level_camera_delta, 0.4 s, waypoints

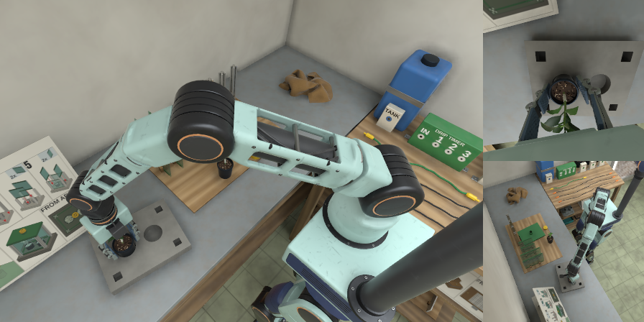R -288 815 323, 0 100 -1, 64 1 77, 62. Base. Camera 869, 5 78 62, 100 -6 0

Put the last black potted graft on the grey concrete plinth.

R500500500500500500496 B500500500
